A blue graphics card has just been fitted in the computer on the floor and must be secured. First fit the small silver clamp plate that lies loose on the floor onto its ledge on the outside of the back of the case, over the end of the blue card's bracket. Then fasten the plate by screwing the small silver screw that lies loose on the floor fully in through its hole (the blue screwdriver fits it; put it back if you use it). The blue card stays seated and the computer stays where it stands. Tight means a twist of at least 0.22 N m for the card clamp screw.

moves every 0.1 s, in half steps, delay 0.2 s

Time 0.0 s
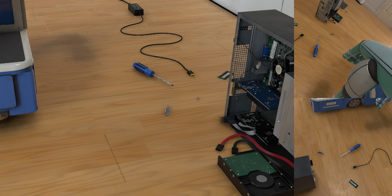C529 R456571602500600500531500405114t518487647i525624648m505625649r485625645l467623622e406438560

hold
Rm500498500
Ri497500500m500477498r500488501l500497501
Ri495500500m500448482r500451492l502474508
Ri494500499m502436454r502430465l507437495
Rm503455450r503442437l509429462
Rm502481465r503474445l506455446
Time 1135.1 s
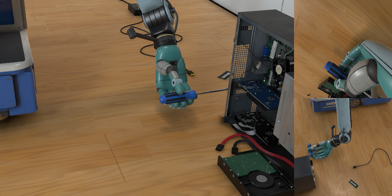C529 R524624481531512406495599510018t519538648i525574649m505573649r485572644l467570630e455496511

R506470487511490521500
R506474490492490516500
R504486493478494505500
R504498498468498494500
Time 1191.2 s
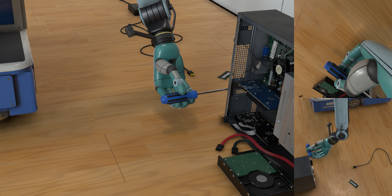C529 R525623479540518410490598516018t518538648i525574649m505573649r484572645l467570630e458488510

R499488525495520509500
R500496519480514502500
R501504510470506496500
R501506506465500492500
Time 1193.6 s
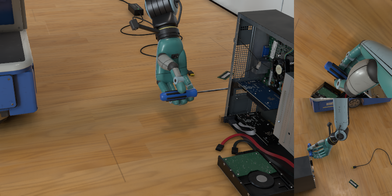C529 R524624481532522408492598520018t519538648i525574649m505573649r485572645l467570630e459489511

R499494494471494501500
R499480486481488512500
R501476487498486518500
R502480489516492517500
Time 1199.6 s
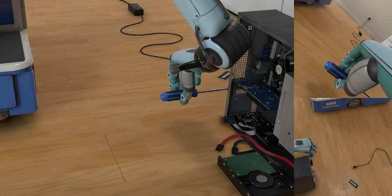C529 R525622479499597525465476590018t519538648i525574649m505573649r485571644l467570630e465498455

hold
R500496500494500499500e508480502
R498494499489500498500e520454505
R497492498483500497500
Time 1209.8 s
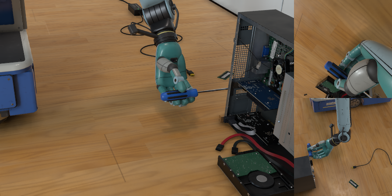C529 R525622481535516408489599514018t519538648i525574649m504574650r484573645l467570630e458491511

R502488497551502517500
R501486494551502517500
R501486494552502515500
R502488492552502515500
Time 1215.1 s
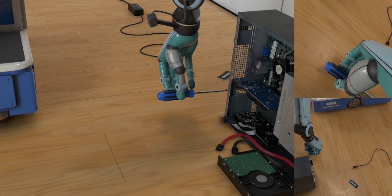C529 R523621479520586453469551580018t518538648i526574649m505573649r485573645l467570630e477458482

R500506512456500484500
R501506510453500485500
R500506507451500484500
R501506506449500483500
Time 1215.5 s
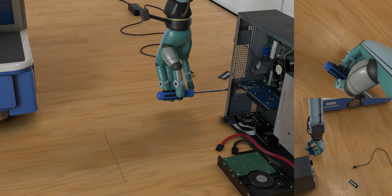C529 R522622480526572435472570566018t518538648i526574649m505573649r484572645l467570630e473462493

R503506507449500483500
R501508506449500483500
R501508506449500483500
R501508503448500482500
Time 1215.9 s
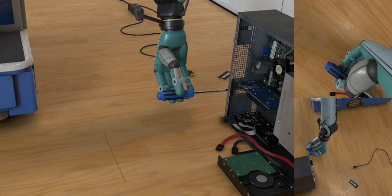C529 R523622480531551420478586546018t518538648i526574649m505573649r484572645l467570630e466472503

R502508504448498482500
R502508504449498483500
R501510503451498484500
R501506503463500487500
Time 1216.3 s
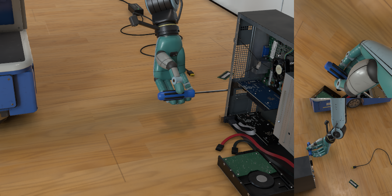C529 R523622480534526410486596522018t518538648i526574649m505573649r484572645l467570630e458487510

hold
hold
hold
R498500499497498498500
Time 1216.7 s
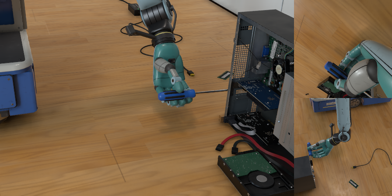C529 R523622480535507407492600505018t518538648i526574649m505573649r484572645l467570630e453498512

hold
hold
R500498500500500500500
hold
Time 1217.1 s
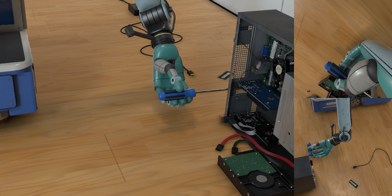C529 R523622480536505407493600503018t518538648i526574649m505573649r484572645l467570630e452499512

R503500499501498498500
R504502498
R504502498501496498500
R503502499501498498500
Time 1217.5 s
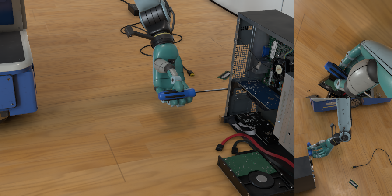C529 R523622480536505407494600503018t518538648i526574649m505573649r484572645l467570630e452499512

hold
hold
hold
hold
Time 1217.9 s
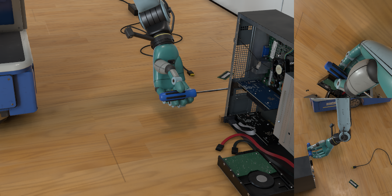C529 R524623480537505407494600504018t518538648i526574649m505573649r484572645l467570630e452499512

R500498500
R504498500
R508498502
hold
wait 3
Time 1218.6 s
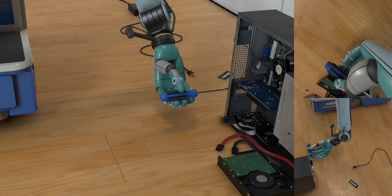C529 R524623480537505407494600504018t519538648i526574649m505573649r484572645l467570630e452499512

R506498494500494500500
R505496489503488499500
R506494487511488502500
R504492493522492506500
R505490496530498512500
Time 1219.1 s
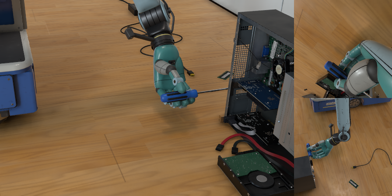C529 R525623479541507409494600505018t519538648i526574649m505573649r484572645l467570630e453497511

R504488500533502511500
R502490513525512509500
R500492526514522504500
R499498528497522498500
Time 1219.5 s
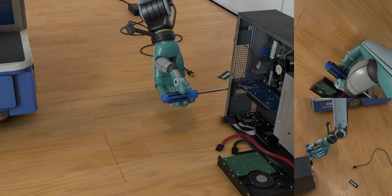C529 R525622479540522411488597519018t519538648i526574649m505573649r484572645l467570630e458486509

R501502522483514494500
R503506511470506491500
R504506505468500492500
R502496497472494497500
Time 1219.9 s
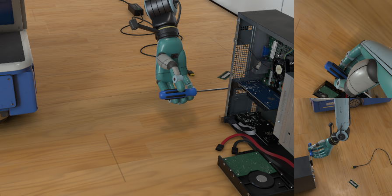C529 R524622482532519407491598517018t519538648i526574649m505573649r484572645l467570630e458488511

R504486490482488506500
R505482489501490510500
R505484491517494510500
R505486496529498511500
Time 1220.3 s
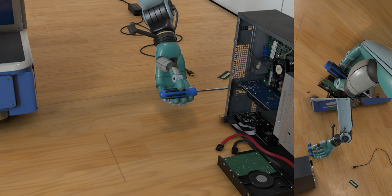C529 R524621481536507407490599504018t519538648i526574649m505573649r484572645l467570630e454497513

R504490498534500509500
R503504499530500497500
R503520499521500485500
R502526501504500479500
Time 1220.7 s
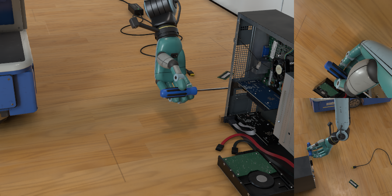C529 R525621481536523409485597519018t519538648i526574649m505573649r484572645l467570630e459485510

R503522502487502480500
R503514502473502483500
R502508504468502487500i499489497r501496499
R502496504473500495500
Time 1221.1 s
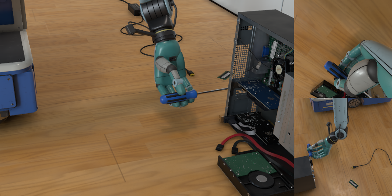C529 R525624480537519409494598519018t519538648i526574649m505573649r484572645l467570630e457488509

R501488503481498505500
R501484503
hold
hold
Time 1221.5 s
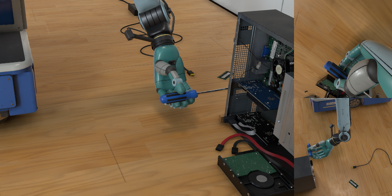C529 R525623480537506407495600505018t519538648i526574649m505573649r485572645l467570630e453499512

hold
hold
R503492502499502506500
R503486502498502511500
R503482502508502514500
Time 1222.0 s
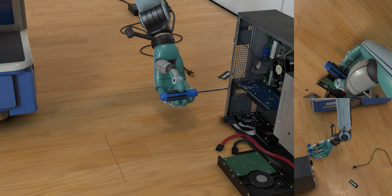C529 R524622481537506407494600504018t519538648i526574649m505573649r485572645l467570630e453498512

R503484502520502513500
R504486500530502512500
R504490498534502509500
R503504495530500497500
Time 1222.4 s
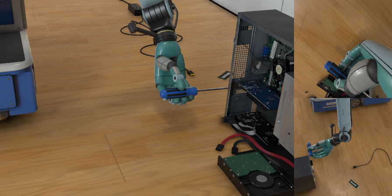C529 R524621481536512408488599508018t519538648i526574649m505573649r485572645l467570630e457491512

R503520495519498484500
R502524497502498478500
R503520499487498480500
R502514501473498483500
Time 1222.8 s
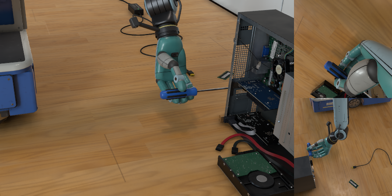C529 R525623480537524410489597522018t519538648i526574649m505573649r485572645l467570630e458486509

R503506502467500489500
R501490506471502501500
R502474508480504513500
R502470508497504520500
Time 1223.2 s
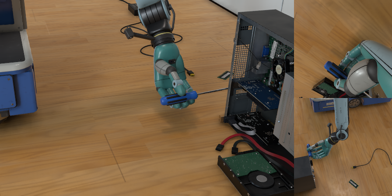C529 R525624480538510408497599510018t519538648i526574649m505573649r485572645l467570630e453497511

R501476506515502518500t498520494r500496498
R503482502528502515500
R503488499534502509500
R503504495530500497500
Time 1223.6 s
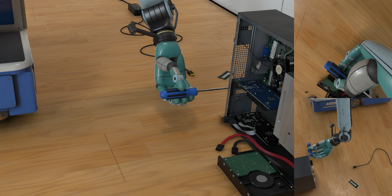C529 R524621481536512407488599508018t519538648i526574649m505573649r485572645l467570630e457491512

R503520495521496485500
R503524495504496479500
R503520499487498480500
R502514501473500483500
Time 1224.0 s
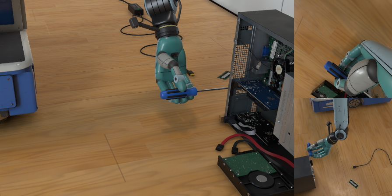C529 R525623480537524410489597522018t519538648i526574649m505573649r485572644l467570630e459486509

R502506504467500489500
R501490506471502501500
R502474508479502515500
R502470508497504520500
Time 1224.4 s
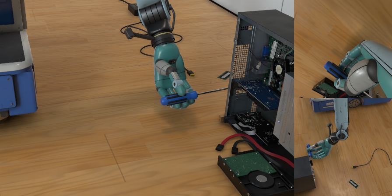C529 R525624480538510408497599510018t519538648i526574649m505573649r485572644l467570630e453497511

R503476507515502518500e530442497
R503482502528502515500e534422486
R503488499534502509500
R503504495530500497500
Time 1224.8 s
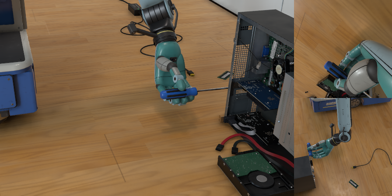C529 R524621481536512407488599508018t519538648i526574649m505573649r485572644l467570630e457492512

R503520495521496485500
R502524497503496480500
R503520499485498482500
R502514501473500483500
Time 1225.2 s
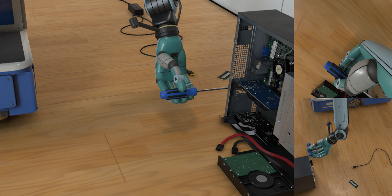C529 R525623480537524410489597522018t519538648i526574649m505573649r485572644l467570630e458486509

R501508503468500487500t498520493r500497499
R501498506473500495500
R501488506482502503500
R501486506491502506500
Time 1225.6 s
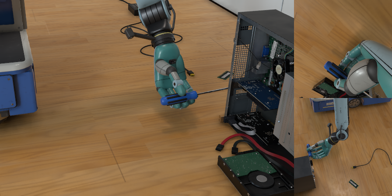C529 R525624480538510408497599510018t519538648i526574649m505573649r485572644l467570630e453498511

hold
R501494503498500503500
hold
hold
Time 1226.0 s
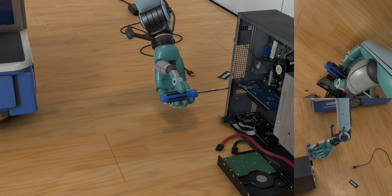C529 R525623480537506407495600504018t519538648i526574649m505573649r484572644l467570630e453499512

hold
R497498501
R494498499
hold
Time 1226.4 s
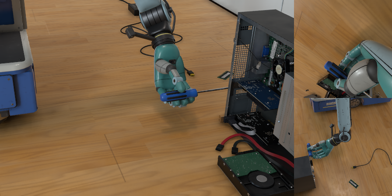C529 R524623480537505407494600504018t519538648i526574649m505573649r484572644l467570630e453499512

hold
hold
hold
hold
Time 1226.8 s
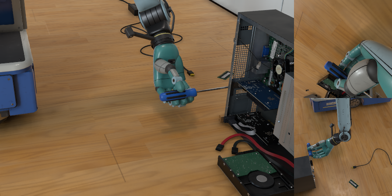C529 R524622480537506407494600504018t519538648i526574649m505573649r484572644l467570630e453498512

R499502497
R500504496
hold
R501502498
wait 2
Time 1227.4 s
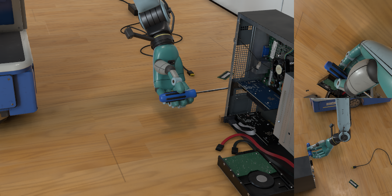C529 R524623480537506407494600504018t519538648i526574649m505573649r484572644l467570630e453499512

hold
hold
R502498501
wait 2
R506500501
R510500504
hold
R506498501
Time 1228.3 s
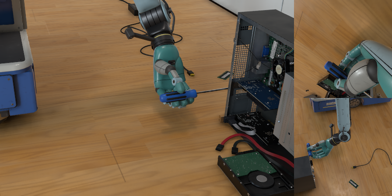C529 R524623480537506407494600504018t519538648i526574649m505573649r484572644l467570630e453499512

hold
hold
R505502508501502494500
R503506511504506493500
R503504511515506495500
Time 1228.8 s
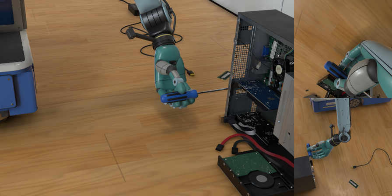C529 R525623480537505407494600503018t519539648i526575649m505573649r484572644l467570630e453500512

R505498508523504500500
R505492503532500506500
R504488500534498509500
R507476497524496517500
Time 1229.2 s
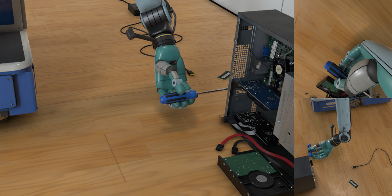C529 R524624481535511407496599511018t519539648i526575649m505573649r484572644l467570630e454495511

R506466494510496522500
R508472495491496518500
R507484497477496507500
R504498500469498497500
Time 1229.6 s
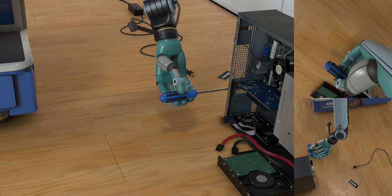C529 R525622481535525410487597521018t519539648i526575649m505573649r484572644l467570630e460485510

R505504503467498489500
R503516507477502481500
R503526511492504474500
R499522509510504480500
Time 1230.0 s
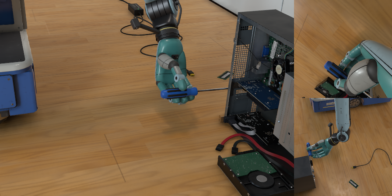C529 R525621480536511407487599507018t519539648i526575649m505573649r484572644l467570630e455496512

R501510506524502491500
R503498502531500503500e524430484
R504492498534498509500
R504488490526492511500
